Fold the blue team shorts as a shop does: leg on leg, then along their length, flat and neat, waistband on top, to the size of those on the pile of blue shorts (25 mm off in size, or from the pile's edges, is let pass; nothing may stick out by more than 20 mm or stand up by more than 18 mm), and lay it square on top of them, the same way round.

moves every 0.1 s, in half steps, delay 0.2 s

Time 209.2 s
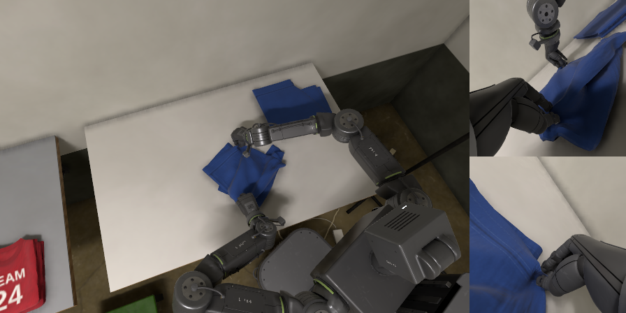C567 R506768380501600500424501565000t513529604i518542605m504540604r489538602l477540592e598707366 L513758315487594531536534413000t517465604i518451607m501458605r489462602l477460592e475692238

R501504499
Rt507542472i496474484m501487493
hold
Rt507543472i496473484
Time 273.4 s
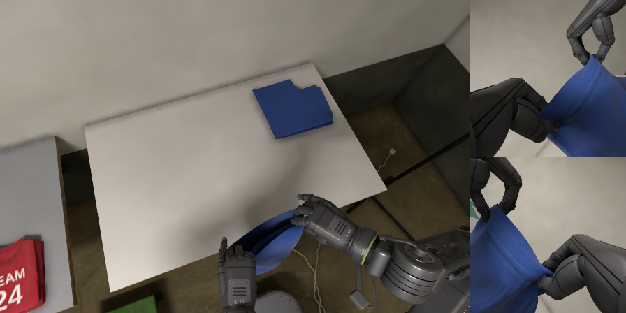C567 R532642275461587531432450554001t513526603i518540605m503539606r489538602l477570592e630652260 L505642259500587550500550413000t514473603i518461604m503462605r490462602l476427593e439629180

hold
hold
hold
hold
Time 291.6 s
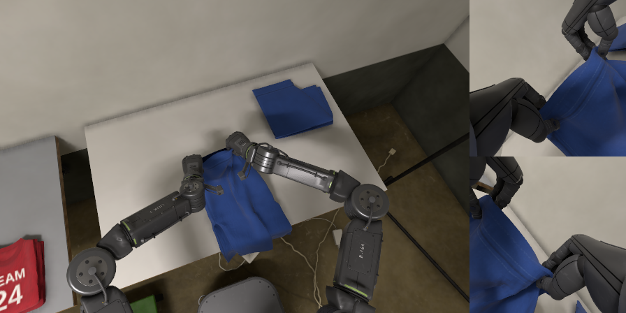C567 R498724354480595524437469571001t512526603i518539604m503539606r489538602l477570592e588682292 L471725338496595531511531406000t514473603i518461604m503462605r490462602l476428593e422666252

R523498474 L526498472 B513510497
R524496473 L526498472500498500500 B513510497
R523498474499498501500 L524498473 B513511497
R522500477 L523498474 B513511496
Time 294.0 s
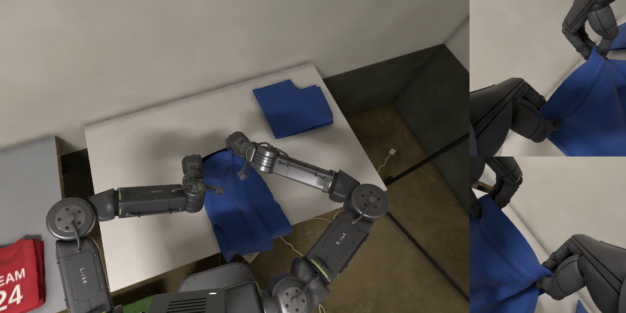C567 R498725354480595523437469571001t512526603i518539604m503539606r489538602l477570592e587682291 L470725337496595530512531406000t514473603i518461604m503462605r490462602l476428593e406664280

R502498496 B502501500
L500498494
hold
R499498496
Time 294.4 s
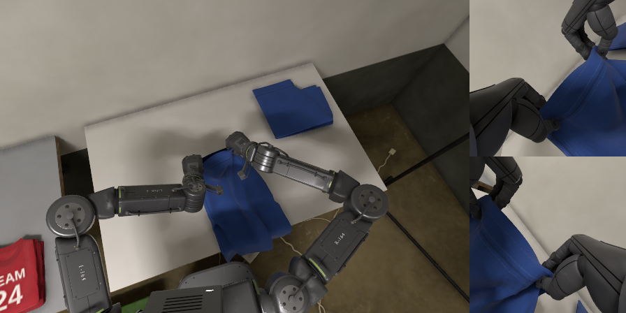C567 R498724354480595523436469571001t512526603i518539604m503539606r489538602l477570592e587682291 L471725337496595530511531405000t514473603i518461604m503462605r490462602l476427593e406664281

hold
hold
R499498499
hold
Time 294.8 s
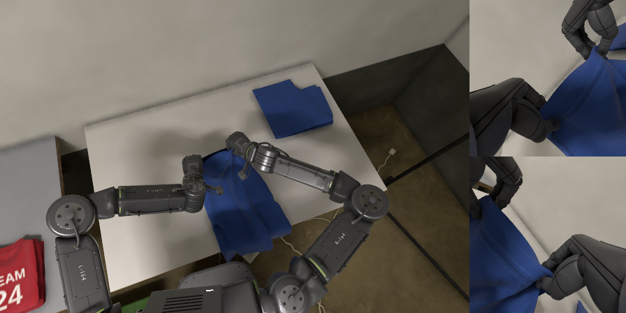C567 R498724354480595523436469571001t512526603i518539604m503539606r489538602l477570592e587682291 L471725337496595530511531405000t514473603i518461604m503462605r490462602l476427593e406664281

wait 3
Re499504501 Le499504499
Re499510501 L497496497e499508496
R497496497e500516500 Le497512494
Re500522500 Le497514494
Re500524500 Le497518494
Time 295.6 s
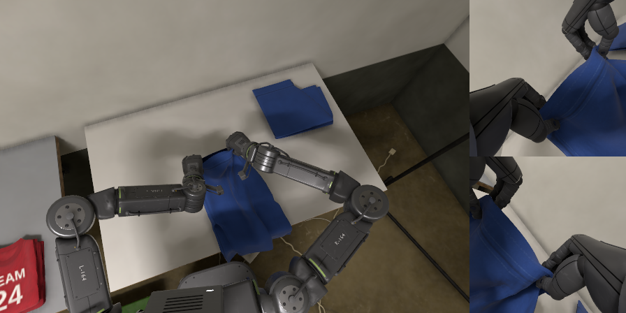C567 R498725354480595523436469571001t512526603i518539604m503539606r489538602l477570592e587683291 L471725337496595530511531405000t514473603i518461604m503462605r490462602l476428593e406664281

R500496497e500526500 Li496524485e498520491
Re499530499 L500498497e498522489
Re497534500 Le498526489
Re496534501 Le498526489
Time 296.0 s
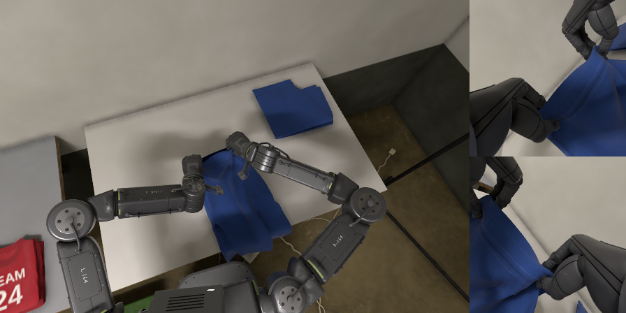C567 R498724354480595523436469571001t512526603i518539604m503539606r489538602l477570592e588687291 L470724337496595530511531405000t514473603i518461604m503462605r490462602l476427593e405667279

Re497532503 Le496524490
Re497528503 Le498522491
R497498497e497524503 Le499520493
R497500497e497520503 L499500499e500518494
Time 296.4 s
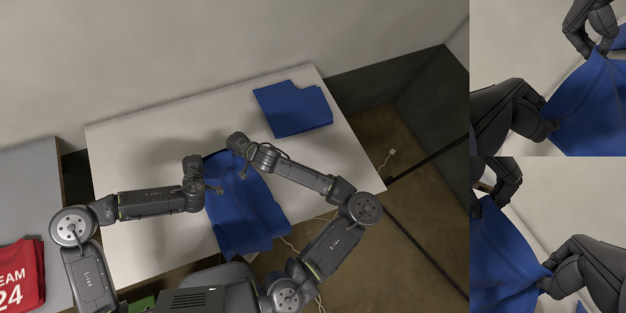C567 R498724354480595523436469571001t512526603i518539604m503539606r489538602l477570592e588693291 L471724337496595530511531405000t514473603i518461604m503462605r490462602l476427593e405671277

Re497514503 Le499514496
hold
R499498499
hold
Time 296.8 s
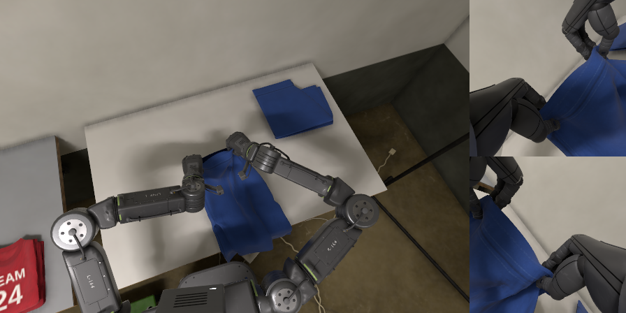C567 R498724354480595523436470571001t512526603i518539604m503539606r489538602l477570592e587697291 L471725338496595530511531405000t514473603i518461604m503462605r490462602l476427593e404674276

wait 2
R497500500 L499500499
R496500501 L497502500e504490496
R494502505 L494504505e506486495
R492504510 L492504510e506486495
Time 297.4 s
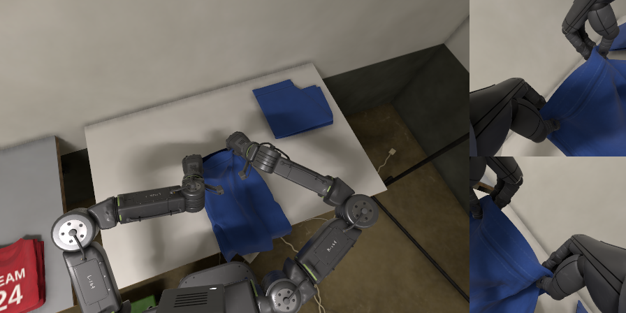C567 R498724354480595523436469571001t512526603i518539604m503539606r489538602l477570592e587697291 L471725338496595530511531405000t514473603i518461604m503462605r490462602l476427593e404675276

R492508515 L491506514e503498500
R491510519500502500500 L489508518e501506504
R487512525499502499500 L487512525499500499500e501514507
R486516529 L486516529e500516508
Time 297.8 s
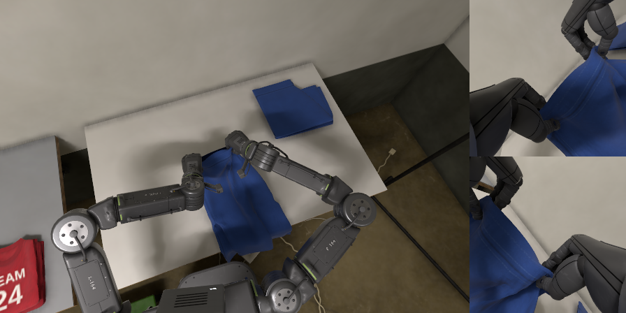C567 R497725356480595523436469571001t512526603i518539604m503539606r489538602l477570592e586697292 L470726339496595530511531405000t514473603i518461604m503462605r490462602l476427593e405673275

R483518535 L484520533
R483522537500502500500 L483522537499502501500
R481524539 L481524539e496536514
R481524539500504497500 L481524539
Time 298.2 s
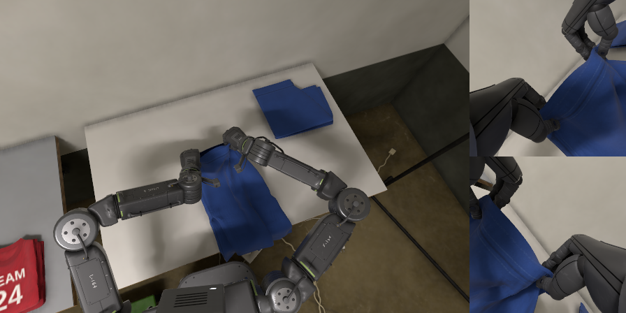C567 R495728361480596522436471571001t512526603i518539604m503539606r489538602l477570592e582697296 L468729345497596529512530405000t514473603i518461604m503462605r490462602l476427593e405675276

R481524539 L483524537499500499500
R483524537 L483526537
R483526537499502499500 L483528537499500499500
R483526537 L484528536
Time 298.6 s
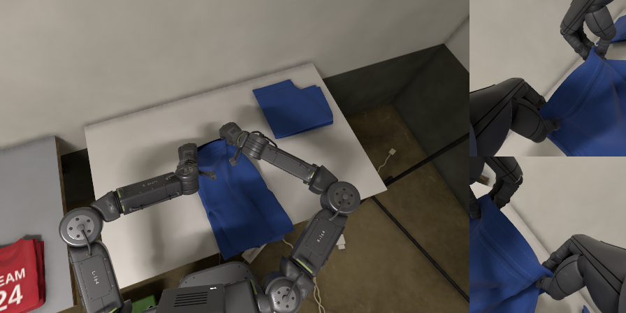C567 R492733369482596522437472573001t512526603i518539604m503539606r489538602l477570592e577699300 L464733352496596528511528405000t514473603i518461604m503462605r490462602l476427593e405681279

R483526537499504499500 L484528536499502499500
R484528536 L483528535
R484530533499504499500 L483530535497502500500
R484530533 L483530535e514526512
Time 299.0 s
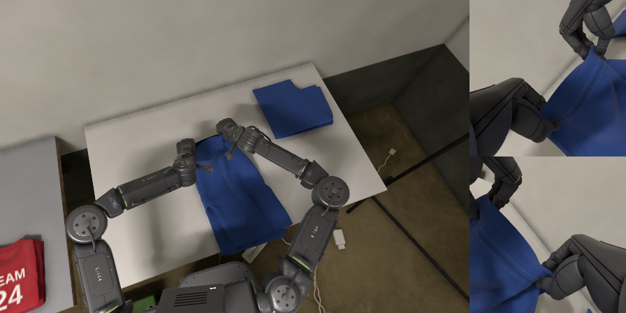C567 R489738376483596521438473574001t512526603i518539604m503539606r489538602l477570592e571700304 L462739359497596527511527404000t514473603i518461604m503462605r490462602l476427593e405686281

R484532533499502499500 L484532533e515524511
R486532535499502499500 L484532533500502500500
R484532533 L486532532499502499500
R484532533500504497500e457512518 L484532533
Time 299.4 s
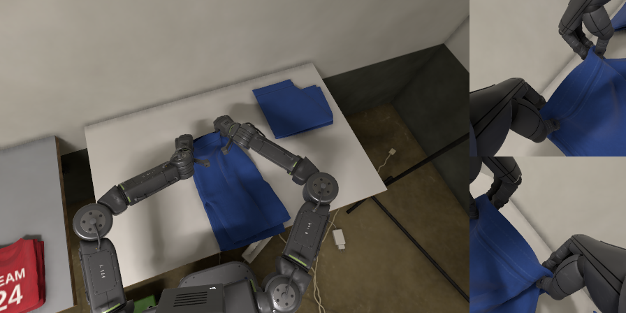C567 R486744383484597520439475575001t512526603i518539604m503540606r489538602l477570592e564703308 L459744366497597525510525404000t514473603i518461604m503462605r490462602l476427593e407690282

R486532532e457514518 L484534533
R486532532e454516515 L484534533500500500500
R486534532500502500500 L486534532
R486536532 L487534531
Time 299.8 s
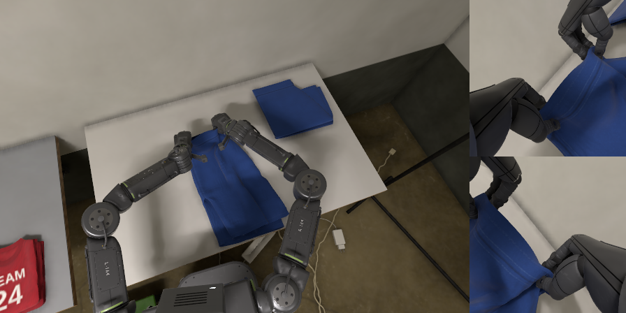C567 R484751389485597519440476576001t512526603i518539604m503540606r489538602l477570592e557705311 L456751373498597524509524403000t514473603i518461604m503462605r490462602l476427593e409695284

R486532529 L487532528
R487530525503502500500 L487530525
R489524521 L489524521
R491522517 L491522517
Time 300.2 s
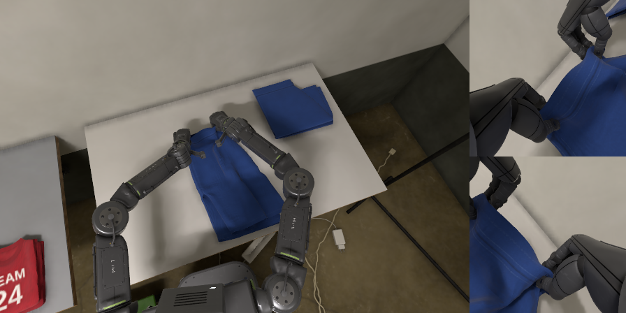C567 R481757395485597518440476577001t512526603i518539604m503540606r489538602l477570592e550709313 L454757379498597524509524403000t514473603i518461604m503462605r490462602l476427593e413701286

R492516512500502500500 L492518512
R495514510 L494514508
R494508505 L497508506
R497504503 L497504503
